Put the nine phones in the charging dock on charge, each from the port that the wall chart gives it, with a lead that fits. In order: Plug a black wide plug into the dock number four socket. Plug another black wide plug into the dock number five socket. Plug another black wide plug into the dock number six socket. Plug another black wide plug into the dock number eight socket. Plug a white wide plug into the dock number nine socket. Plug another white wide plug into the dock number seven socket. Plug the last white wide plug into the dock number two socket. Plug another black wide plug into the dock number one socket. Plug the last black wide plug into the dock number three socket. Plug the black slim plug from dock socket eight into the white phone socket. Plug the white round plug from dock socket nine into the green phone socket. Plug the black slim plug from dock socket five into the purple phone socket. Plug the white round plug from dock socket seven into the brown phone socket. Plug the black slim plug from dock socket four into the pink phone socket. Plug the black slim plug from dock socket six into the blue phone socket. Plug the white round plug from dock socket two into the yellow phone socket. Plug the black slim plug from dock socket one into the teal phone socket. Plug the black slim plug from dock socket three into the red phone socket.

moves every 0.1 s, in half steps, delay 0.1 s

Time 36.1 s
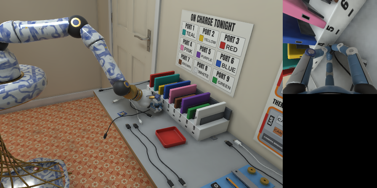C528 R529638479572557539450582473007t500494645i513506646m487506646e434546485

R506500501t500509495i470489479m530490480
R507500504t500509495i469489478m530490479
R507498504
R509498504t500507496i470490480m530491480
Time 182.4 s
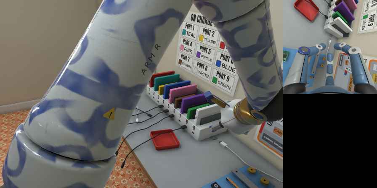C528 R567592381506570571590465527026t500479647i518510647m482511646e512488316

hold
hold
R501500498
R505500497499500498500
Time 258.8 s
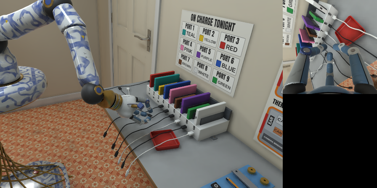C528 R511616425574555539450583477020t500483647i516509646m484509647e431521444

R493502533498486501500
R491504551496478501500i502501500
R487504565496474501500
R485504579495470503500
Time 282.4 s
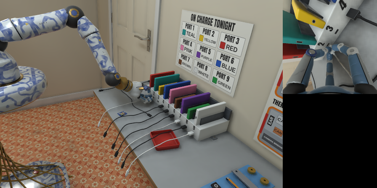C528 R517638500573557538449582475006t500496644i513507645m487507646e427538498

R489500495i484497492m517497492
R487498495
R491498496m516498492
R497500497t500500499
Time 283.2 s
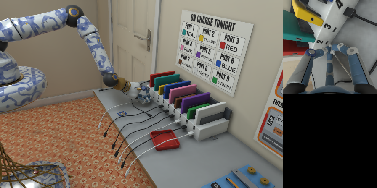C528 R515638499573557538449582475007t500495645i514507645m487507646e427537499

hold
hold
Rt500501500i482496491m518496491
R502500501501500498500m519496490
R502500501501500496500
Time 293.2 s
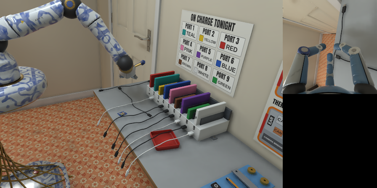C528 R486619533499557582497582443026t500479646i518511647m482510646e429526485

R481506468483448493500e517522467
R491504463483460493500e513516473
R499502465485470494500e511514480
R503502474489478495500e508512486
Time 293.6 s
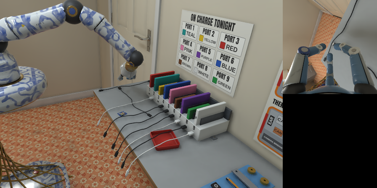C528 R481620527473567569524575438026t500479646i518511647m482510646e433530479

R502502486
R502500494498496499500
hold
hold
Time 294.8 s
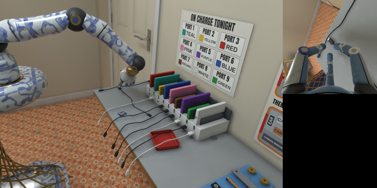C528 R479630526467570563531571437026t500479646i518511647m482510646e435537478

R500500500
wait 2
R494506507
R490512516502500501500
R485520527
R481526534
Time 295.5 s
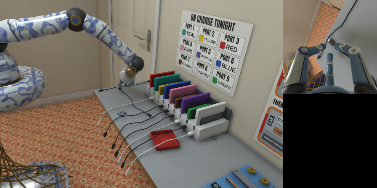C528 R478631529467569564531572438025t500479646i518511647m482510646e435537479

R481526534
R484524529
R489520518
R494520509
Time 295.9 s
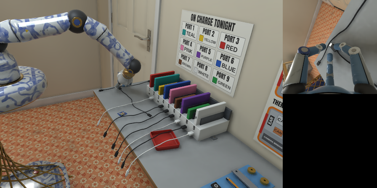C528 R474637535467569564531572438026t500479646i518511647m482510646e434540483

R497518503500502500500
R499518502
hold
R501504498
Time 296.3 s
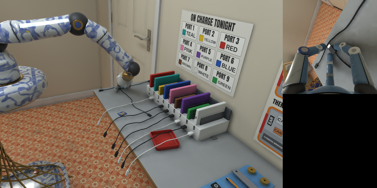C528 R473641536467569564531572438025t500479646i518510646m482510646e435542483

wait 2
Rt500504500i496499500m504499500
hold
Rt500504500i496499500
Rt500504500i496499500m504499500
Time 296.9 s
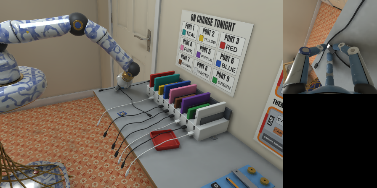C528 R473641536467569564531572438019t500482646i515508646m484508646e435543483

Rt500504500i500501500m499501500
Rt500504500
Rt500504500
Rt500504500
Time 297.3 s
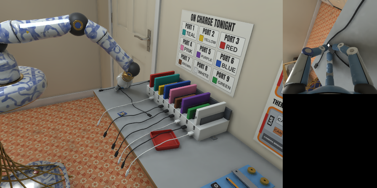C528 R473641536467569564531572438015t500487646i515508646m484508646e435543483

Rt500504500
Rt500504500
Rt500504500
Rt500501500i498500500m501500500
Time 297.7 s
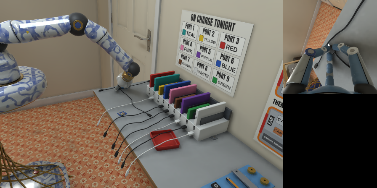C528 R473641536467569564531572438012t500492646i515508646m484508646e435543483

Rt500503498i494497498m506498498
Rt500504496i491496495m509496496
Rt500504497i492496496
Rt500503498i491497496m508497496
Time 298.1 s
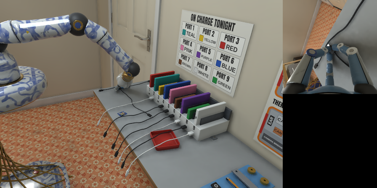C528 R473641536467569564531572438007t500496644i514506646m485507646e435543483

Rt500502500
hold
hold
R500500500
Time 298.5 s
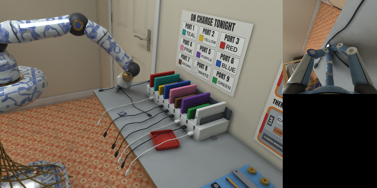C528 R473641536467569564531572438005t500498644i513505645m486506645e435543483

R500502500
hold
R500502500
R500504500
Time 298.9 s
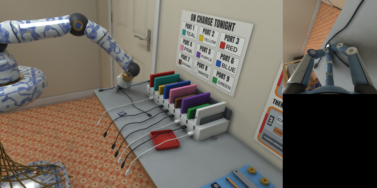C528 R473641536467569564531572438005t500498644i513505645m486506645e435543483

hold
R500504500m508499497
Rt500502499
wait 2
R500498500
R500490500
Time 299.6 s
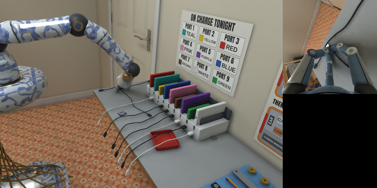C528 R473642536467569564531572438005t500498644i513505645m485506645e435544483

R500482500
R500474500i491498496m509499497
R500470500
R500468500
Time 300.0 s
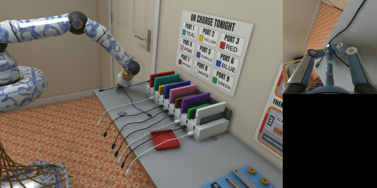C528 R474638536468569564531572438005t500498644i513505645m486506645e434541483

R500468500
R500470500
R498482499
hold
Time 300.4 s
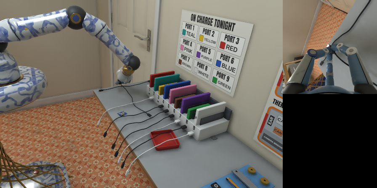C528 R474632536468570564531572438005t500498644i513505645m486507646e433535483

R500498500
Ri491499496
R499498502
R493492513
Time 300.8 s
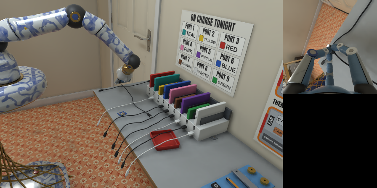C528 R473631536467569564531572438005t500498644i513505645m486507646e433535483

R485486525
R478480536
R477474541500498500500i490498496
R474468545
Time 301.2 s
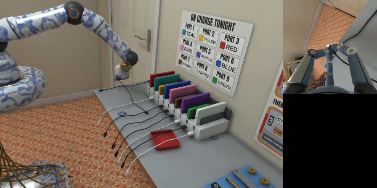C528 R470628542467569564531572438005t500498644i513506645m486507646e431532486

R473460549
R476446543i490499496
R483434535
R487424527
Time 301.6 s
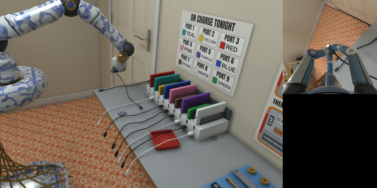C528 R465618551467570564531572438005t500498644i513506646m485507646e427524490

R490420522
R497418512
R504416499
R516410479
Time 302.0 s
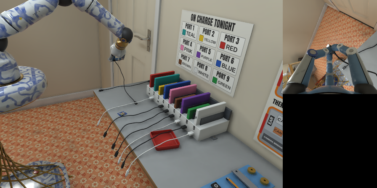C528 R463601554467570564531572438005t500498644i513506646m485507646e421514491

R524408463
R532410450
R535412445
R537414439
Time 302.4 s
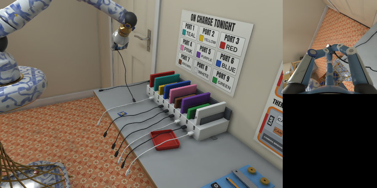C528 R469582546467570564531572438005t500498644i513506646m485507646e418507486

R535418437
R522424433
R502434430t500501499
R484446434m510498496
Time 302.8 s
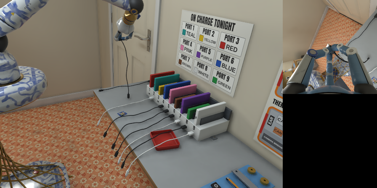C528 R475565533467570564531572438005t500498644i513506646m485507646e418503479

R473456439
R461464442
R451470442
R435476442
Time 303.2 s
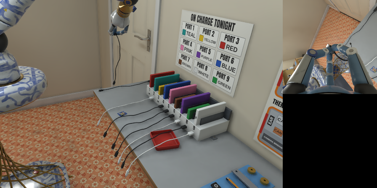C528 R468556520467569564531572438005t500498643i513506646m485507646e411495473

R422486444
R408498449
R404510454499502502500
R418524464499508502500
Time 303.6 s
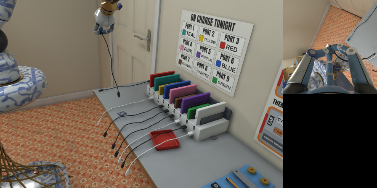C528 R451554508468569565531572438005t500499643i513506646m485507646e398483467

R437538473498514501500
R450548479498518501500t499500500
R458546481498518501500
R474528489498512499500
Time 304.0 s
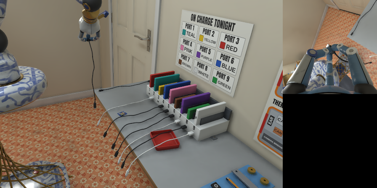C528 R439562503475569568523572435005t500498643i513506646m485507646e385477463

hold
hold
hold
hold
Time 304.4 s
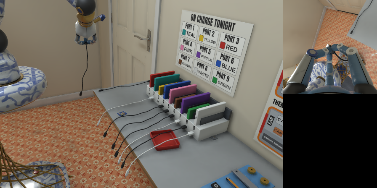C528 R437565502478570568521572434005t500498644i513506646m485507646e383476462

hold
hold
R493524494500512500500
R492550492500526500500
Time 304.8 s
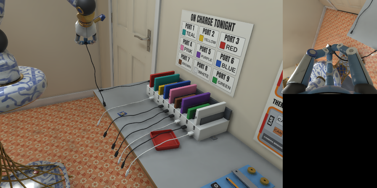C528 R437565502478570568521572433005t500498644i513506646m485507646e383476462

R505560497500534500500
R524560504500538500500
R538558506500540500500
R544552505498540499500
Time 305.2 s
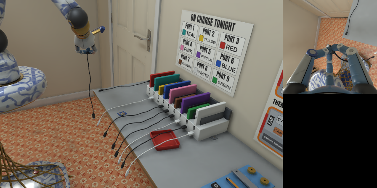C528 R439578502495569572503572431005t500498644i513506646m485507646e384477462

R550546507498540499500
R554540508498540499500
R562534508498540499500
R568528508501542498500
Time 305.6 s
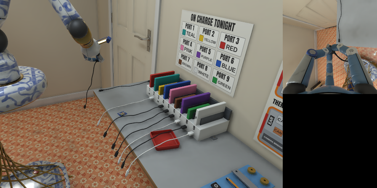C528 R451587503515570570482571432005t500498644i513506646m485507646e390479464

R574524509501542498500
R578522510499540498500t500499500m511498495
R586518512499538498500
R589516515501538498500
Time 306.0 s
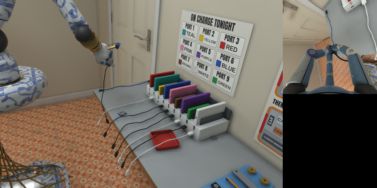C528 R467593505534571562464571439006t500498644i513506646m486507646e397483467

R592516518501536498500t500502499i492497496m508497496
R594516519501534498500
R600516522499534498500t500502500
R602516523499532498500t500501500
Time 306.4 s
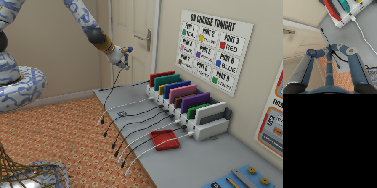C528 R487597508548571552450570450005t500498643i513505645m486506645e405489472

R599514524501530498500
R593512522501526498500
R582514519501522498500
R568516518501518498500
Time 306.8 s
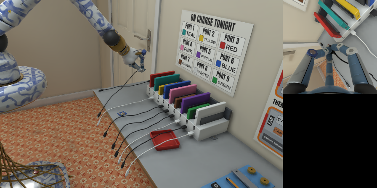C528 R507601512557572541440570461005t500498644i513505646m486506645e413498478

R558512515501514498500
R550506513499512496500
R541504511499510498500
R530504510501508498500
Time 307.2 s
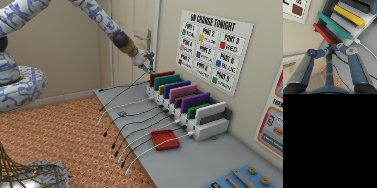C528 R518605515561571535437570466005t500498644i513505646m486506645e419506480

R519506505
R510508503i491498496
R504508501m509499497
R502506501
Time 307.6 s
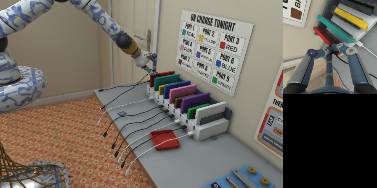C528 R522607516562571533436570468005t500498644i513505646m486506645e422510481

R500504500
R500504500
Ri491499496m509498496
R500502500t500502499
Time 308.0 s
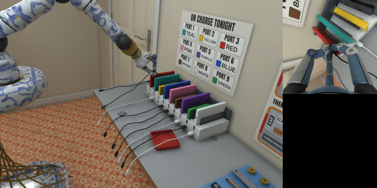C528 R522608516562571533437571468005t500498644i513505646m486507646e422510482

hold
hold
Rt500501499i493499497m507499497
Rt500501500i498500499m502500499
Rt500499500i501500500m499500500
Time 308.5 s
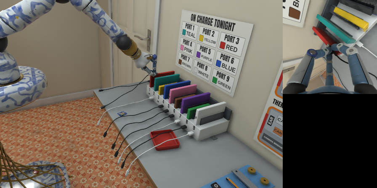C528 R522608516562571533437571468006t500498644i514505646m486506645e422510482

Rt500498500i501501500m499501500
Rt500498500i501501500m499501500
Rt500497500i502502500m498502500
Rt500491501i505504500m495504500
Rt500484502i504504500
Rt500488502i502503501m498503501
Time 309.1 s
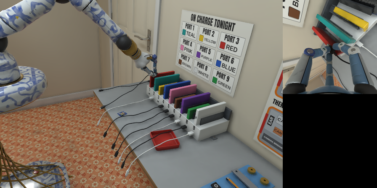C528 R522608516562571533437571468017t500491644i518508646m481509646e422511482

Ri499501501m501501501
Rt500498501i498500501m503500501
Rm503499500
hold
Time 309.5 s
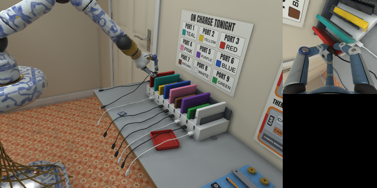C528 R522608516562571533437571468024t500481646i518510647m482510647e422511482

R498500499
R496500499t500502500i497498500m502499500
R496500499t500504500i495497500m504498500
Rt500504500i495497499m504498500
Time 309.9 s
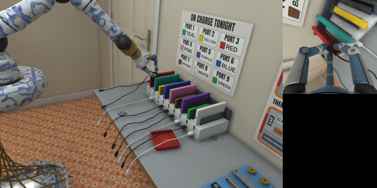C528 R521608516562571533437571468021t500482646i516509647m484509647e422510482

Rt500504500i494497499m504497500
Rt500504500i499500499m500500499
Rt500504500m500501499
Rt500505500
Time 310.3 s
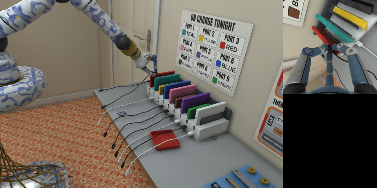C528 R521608516562571533437571468015t500487646i514507647m484508647e422510482

Rt500505500
Rt500505500
Rt500505500
Rt500502499i496498499m504498499
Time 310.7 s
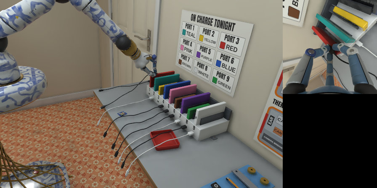C528 R521608516562571533437571468013t500492647i514508647m484509647e422510482

Rt500504497i491495496m509495496
Rt500507494i487493493m513492493
Rt500507495
Rt500506497m512495494
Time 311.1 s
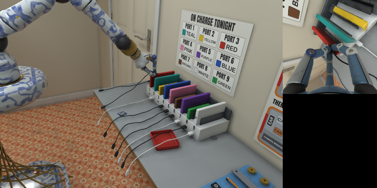C528 R521608516562571533437571468007t500495645i513506646m485507646e422510482

Rt500505498i488496494
hold
hold
R500498500m513496494
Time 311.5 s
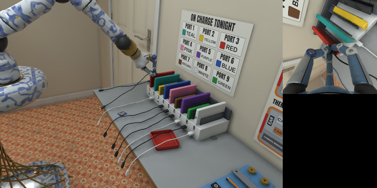C528 R521608516562571533437571468007t500495645i513506646m485507646e422510482

R500494500
R500486500
R497482497t500504498i487497494
R480488489
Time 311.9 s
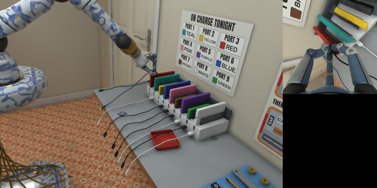C528 R521606516562571534437571468007t500496645i513506646m486508646e422509481

R461498482
R443506475
R433520470501500498500i487497493
R448554476503500495500
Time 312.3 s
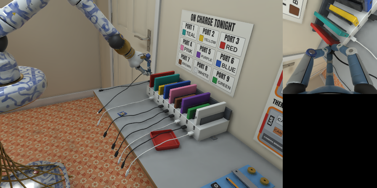C528 R512606511563570534437571469007t500496645i513506646m486508646e417504483

R473588485504500491500i486497493
R492602492505502487500t500503498m514496493
R499598498505502487500e532590544
R502584501505500489500
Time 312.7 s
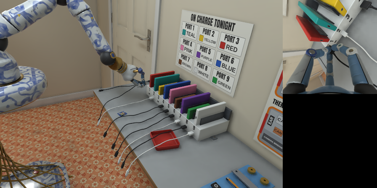C528 R507624508568565535442576472007t500496645i512506646m486508646e418514495

R506568502504500493500
R509552506
R512540509501500498500
R511524507t500502499
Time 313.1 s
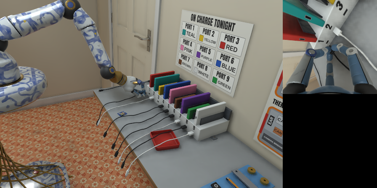C528 R509637509570561537445579473007t500496644i512506646m486508646e423528499

hold
hold
hold
hold
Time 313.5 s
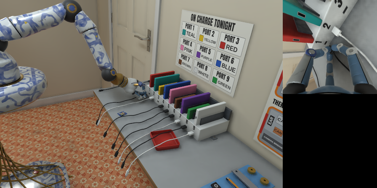C528 R510639510571561537446580473007t500495645i512506646m486508646e424532500

hold
hold
R502498499502500499500t500504498i483496491m517495491
R506496500502502499500
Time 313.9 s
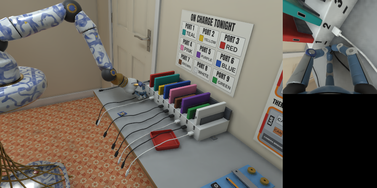C528 R510639510571560537446580473007t500495645i512506646m486508646e424532500

R508496500504502501500m518495491
R508496502i482496491
R506496502502500499500m517495491
R506498502i483496491
